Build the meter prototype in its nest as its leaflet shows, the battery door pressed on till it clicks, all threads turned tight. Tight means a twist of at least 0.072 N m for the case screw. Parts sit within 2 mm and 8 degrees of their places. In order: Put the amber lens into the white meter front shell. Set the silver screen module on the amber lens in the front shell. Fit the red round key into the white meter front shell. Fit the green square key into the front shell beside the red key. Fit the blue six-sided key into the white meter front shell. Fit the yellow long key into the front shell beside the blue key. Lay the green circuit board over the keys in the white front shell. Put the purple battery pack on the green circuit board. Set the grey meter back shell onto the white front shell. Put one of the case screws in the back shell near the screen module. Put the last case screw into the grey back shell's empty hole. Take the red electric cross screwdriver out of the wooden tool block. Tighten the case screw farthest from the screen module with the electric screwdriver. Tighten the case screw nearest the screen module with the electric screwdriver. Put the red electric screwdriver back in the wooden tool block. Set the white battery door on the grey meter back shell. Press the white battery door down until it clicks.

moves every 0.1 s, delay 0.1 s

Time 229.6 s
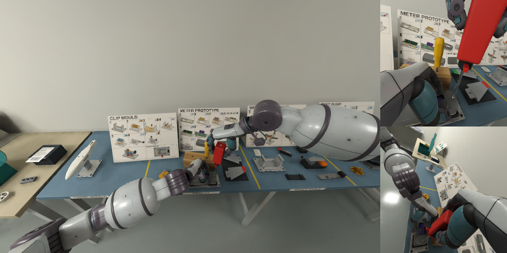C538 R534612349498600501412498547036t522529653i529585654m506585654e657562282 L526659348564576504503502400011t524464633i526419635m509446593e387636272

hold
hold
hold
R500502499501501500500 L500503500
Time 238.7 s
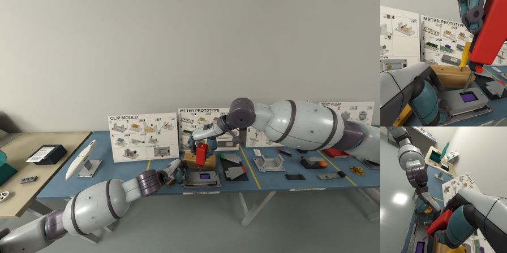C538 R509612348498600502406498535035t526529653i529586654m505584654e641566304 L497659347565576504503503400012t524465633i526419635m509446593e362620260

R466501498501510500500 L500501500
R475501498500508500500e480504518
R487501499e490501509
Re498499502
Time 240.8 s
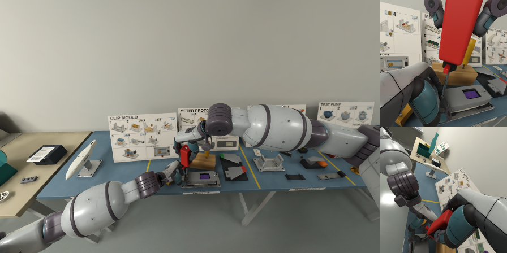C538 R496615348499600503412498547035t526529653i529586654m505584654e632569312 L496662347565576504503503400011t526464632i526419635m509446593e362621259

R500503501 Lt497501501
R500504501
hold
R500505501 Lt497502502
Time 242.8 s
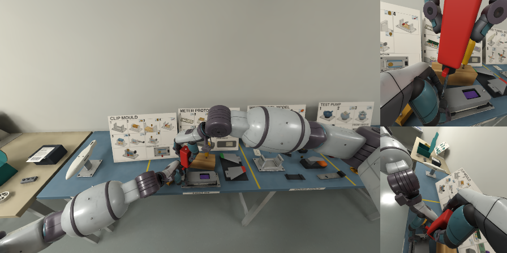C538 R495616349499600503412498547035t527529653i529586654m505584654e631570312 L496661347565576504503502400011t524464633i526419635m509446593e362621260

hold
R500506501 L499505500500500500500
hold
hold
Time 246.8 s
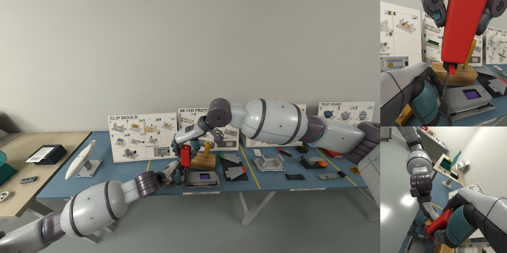C538 R496613348498600503401498511035t526530653i529586655m505585655e631566314 L496661347565576504503502400020t523473632i526419636m509446593e362621260

Lt500497501
Lt499497501
hold
Rt501534489i500478493
hold
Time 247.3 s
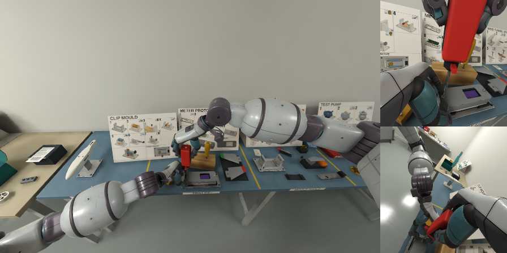C538 R496614348498600502401498511035t526530653i530586655m505585655e631567314 L496662346565576503503502400016t524469632i526419636m509446593e362621259

Lt498502502
R501501501 Lt498500501
Lt498502502
Rt502534489m501489496
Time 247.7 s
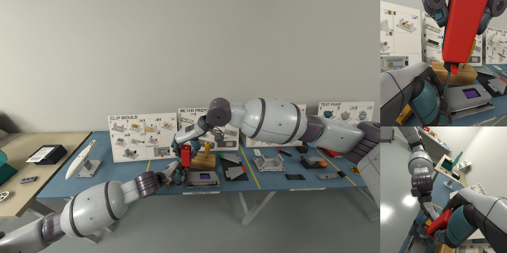C538 R496614348499600502401498511035t526530653i530586654m506585655e631567313 L496661346565576503503502400016t524469632i526419636m509446593e362621259

Lt498500501
Lt498499500
R500497500
R500494500 Lt497502502
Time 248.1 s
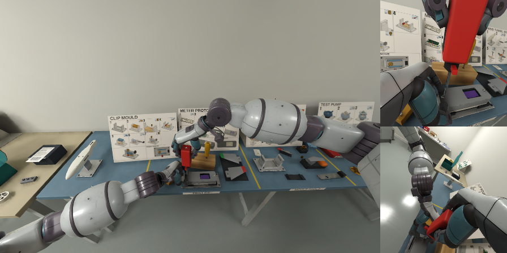C538 R496614348499600502401498511035t526530653i530586654m506585655e631567314 L496661346565576503503502400016t524469632i526419636m509446593e362621259

R501487505t503534489 L499499501t498500501
R503479514500499500500 L496488501500500502500t497502502
R507476526500498500500 L487480499500500505500t498499500
R510480539500497500500 L473479497499500509500t501497501e480472504
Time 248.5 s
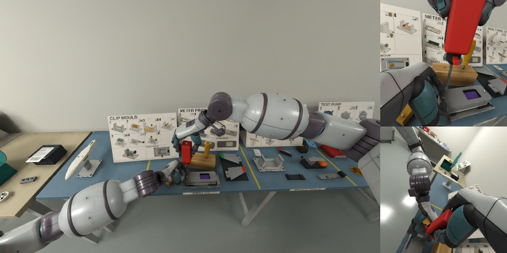C538 R497606353498600502400498510035t527530653i530586654m506584654e630564314 L494657346562578503503502400017t522470633i526419636m509446593e360618260

R513488548500497500500 L462486494498500512500t502496501e476467501
R513495552500497500500 L458488494498500513500t502496500e476466499
R512502547500497499500 L462490494498500512500e479470498
R509509534 L470492496499500510500e485476498
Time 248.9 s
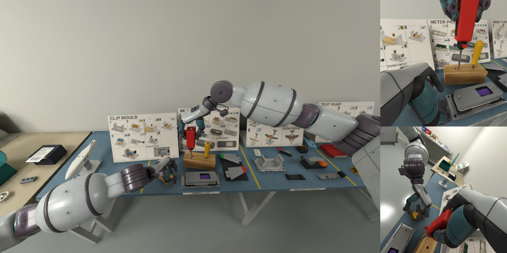C538 R502603370498600502400498506035t527530653i530586654m506584654e628563317 L480653344550587502503501400013t524465634i526419636m509446593e353608260

R506511519 L480494497499500507500
R502507507 L491497498
hold
Rt503534489
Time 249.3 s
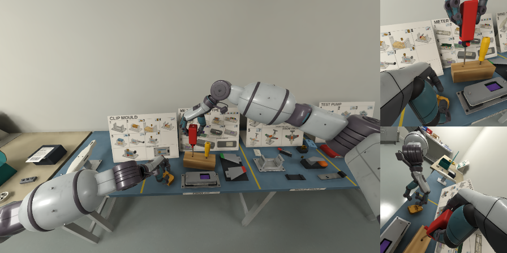C538 R504607378499600502400499505035t527530653i530586654m506584654e624565319 L472651343543590501503500400012t524465633i526419636m509446593e348601259

hold
R500500500500499500500
hold
R501503501501500501500
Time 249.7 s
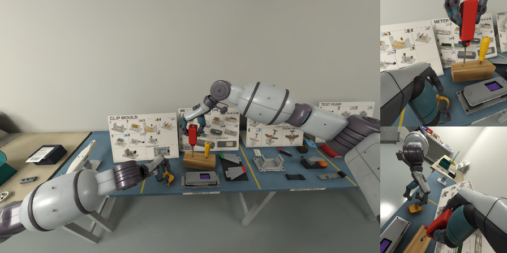C538 R504607378499600502400499504035t528530653i530586654m506584654e625565318 L472651343543590501503500400012t524465633i526419636m509446593e348601259

R502507501503500502500
R502510501
R501511500
R500516500e500504499
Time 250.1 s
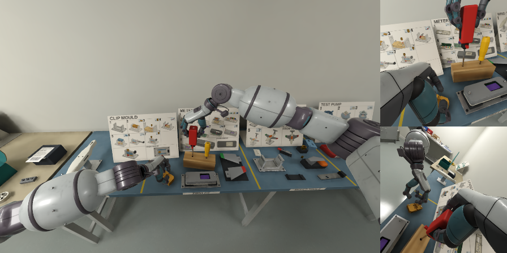C538 R504611378497600505400497504035t529530653i530586654m506584654e626567317 L472651343543590501503500400012t524465633i526419636m509446593e348601259

R499522500e500506498
R500525500e500509498
R500526500
R500525499
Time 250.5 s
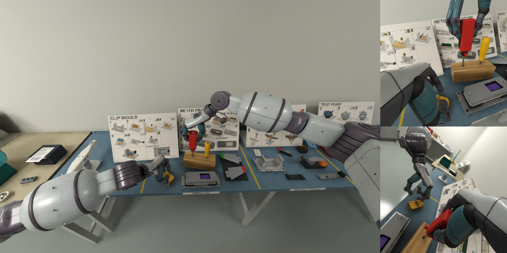C538 R504621378497600504400497504035t529530653i530586654m506584654e626571316 L473651343543590501503500400012t524465633i526419636m509446593e348601259

R500518499
R500508500
hold
hold
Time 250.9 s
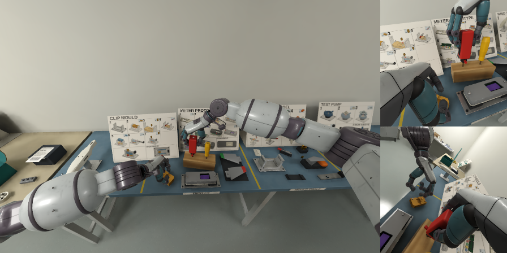C538 R504626378497600505400497504035t529530653i530586654m506584654e625573316 L472651343543590501503500400012t524465633i526419636m509446593e348601259

hold
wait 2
R499498499
hold
hold
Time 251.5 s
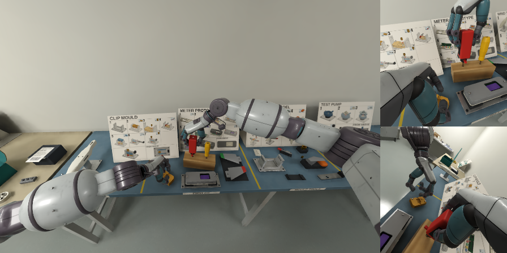C538 R504626378497600505400497504035t529530653i530586654m506584654e625573316 L472651343543590501503500400012t524465633i526419636m509446593e348601259

Rt503534488m500489495
hold
R500500500t501519495i499487497m500494498
Rt499502500i500499500m500500501
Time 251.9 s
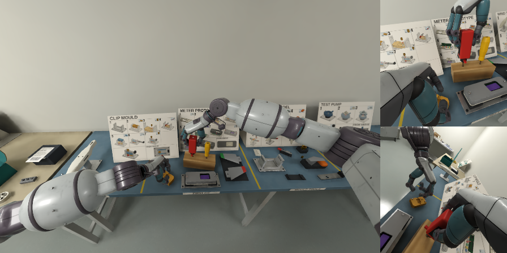C538 R504626378497600505400497504035t530530653i530586654m506583654e625573316 L473651343543590501503500400012t524465633i526419636m509446593e348601259

Rt498499500i501500500m500501501
Ri501500500m501501500
Rt499500500i500501500m501501500
Rm500501500
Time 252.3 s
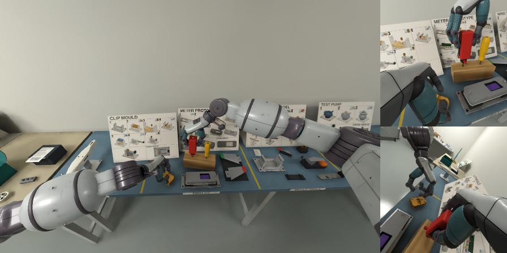C538 R504626378497600505400497504040t529527654i530588655m506586655e625573316 L473651343543590501503500400012t524465633i526419636m509446593e348601259

Rt500497500i500504500m500505500
Rt496493499i500508499m500508499
Rt494491500i500510500m500510500
Rt494492500i500509500m500509500
Ri500504500
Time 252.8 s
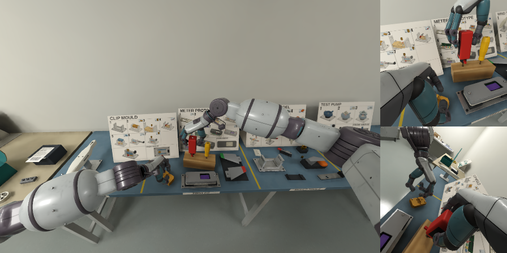C538 R504626378497600505400497504056t524519653i530597655m506595655e625573316 L473651343543590501503500400012t524465633i526419636m509446593e348601259

Rt498498500
hold
hold
R500494500
R500481500
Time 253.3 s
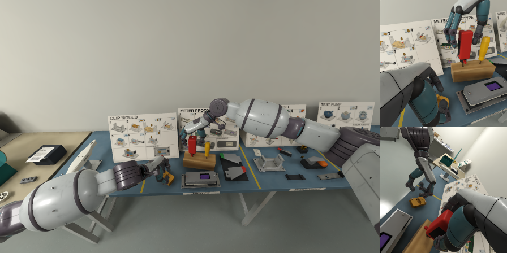C538 R504626378497600505400497504063t522516653i530600654m506599655e625573316 L473651343543590501503500400012t524465633i526419636m509446593e348601259

R500468500
R500461500e502480503
R500462499
R500466500
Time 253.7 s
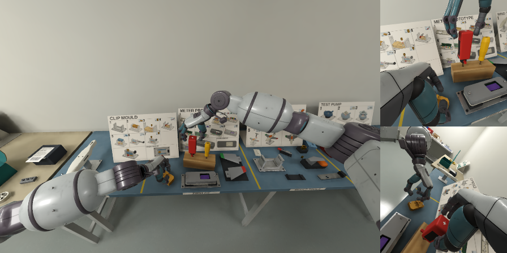C538 R504613378497600505400497504063t522516653i530600654m506599655e626566317 L472651343543590501503500400012t524465633i526419636m509446593e348601259

R500477500
R500488501
hold
hold
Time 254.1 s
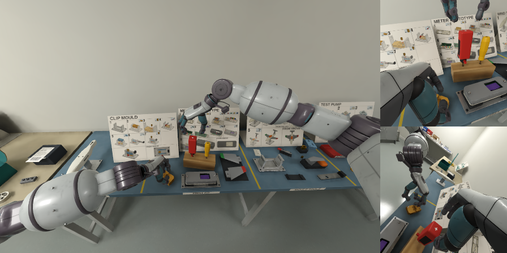C538 R504604378497600505400497504063t522516653i530600654m506599655e626564318 L473651343543590501503500400012t524465633i526419636m509446593e348601259

hold
hold
Rt500494501i498508502m500490497
Rt499484501i495515502m500472479
Rt500477500i493524499m501461456
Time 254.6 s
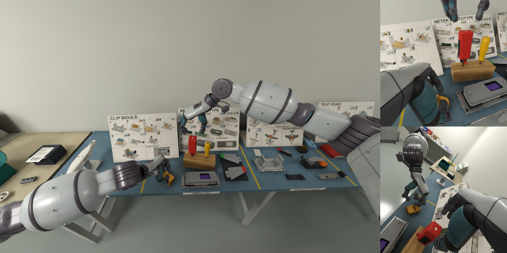C538 R504604378497600505400497504064t522515654i530602655m506597654e626564318 L473651343543590501503500400012t524465633i526419636m509446593e348601259

Rt500478498i493521497m502470450
Rt500485497m502485466
Rt500493498m501495486
Rm501498492
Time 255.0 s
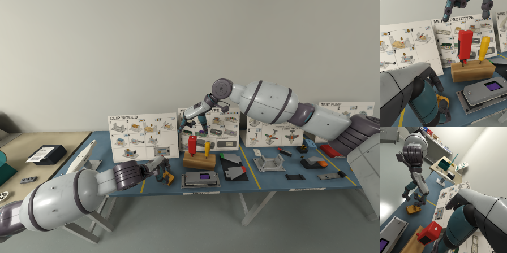C538 R504605378497600505400497504083t521489653i522628653m508556601e626564318 L473651343543590501503500400012t524465633i526419636m509446593e348601259

Rm500500494
R507500501t500503501i500497501
R522500505500501500500t500506501i500493501
R537500508t500509501i500491501e521498483
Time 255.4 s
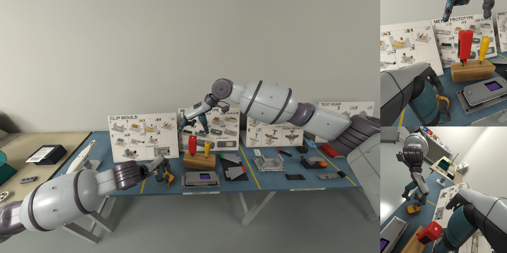C538 R506605378497600505400497504082t521488652i521626654m508555593e628564316 L473651343543590501503500400012t524465633i526419636m509446593e348601259

R548499511500501501500t500510500i500490500e525497479
R553499511499501501500t500510500i500491500e525498477
R554500512499502501500t500510500i500490500e524499477
R554501512499502500500t500511500i500490499e522498478
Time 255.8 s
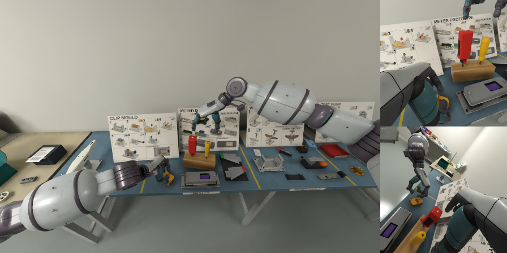C538 R522604382496600505400496505065t521499653i521614655m508555593e635564310 L472651343543590501503500400012t524465633i526419636m509446593e348601259

R553501512499501500500t500510500i500489494e520499480
R553500512499501500500t500510494i501489488e517498481
R553500512499502500500t502511486i503490484e515498482
R554499512t502509485i503491487e514497483
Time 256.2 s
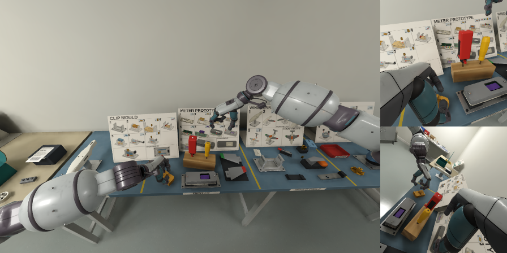C538 R547605387495600503400495507041t522514650i522597645m508555593e645563299 L473651343543590501503500400012t524465633i526419636m509446593e348601259

R554501512499501500500t502506488i502492493e512498485
R553503512499501500500t501506492i501491497e511498486
R553505512499502500500t500508495i501490499
R552511512499502500500t500510498i501490500
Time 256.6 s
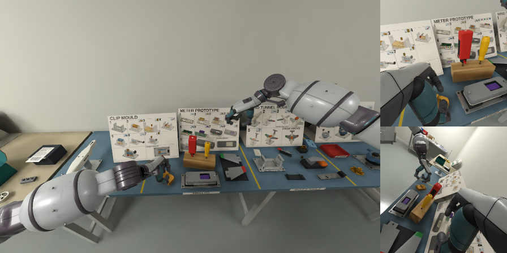C538 R567605392494600503401494509028t524523636i525587635m508555593e649562295 L472651343543590501503500400012t524465633i526419636m509446593e348601259

R550517512t500508499i500495500 L500500500
R549521511500501500500t500506500i500496500
R546528510t500507500e503505495
R542533509500501500500t500497499i500498499e501506497
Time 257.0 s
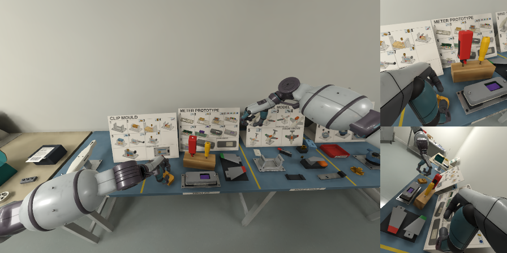C538 R590612397493600502401492511012t524534633i526578635m508555593e652565290 L472651343543590501503500400012t524465633i526419636m509446593e348601259

R537539509500501500500t501504498i502492497m500500497e498510500
R533542508500501500500t500499500i500499500m500499500e496513501
R529546507t500502501m500500501e494515503
R527547506500501499500t500502501e493516504
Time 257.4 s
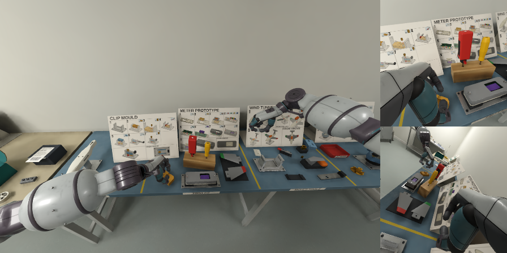C538 R605629400492600502401492513008t524536633i527574634m508554592e650570291 L472651343543590501503500400012t524465633i526419636m509446593e348601259

R526547506t500502500e491516506
R526547506500501500500t501507497i501493497m500500498e489517508
R526548506500501500500t500502500i500501500m500499500e487518510
R522544505m500500501
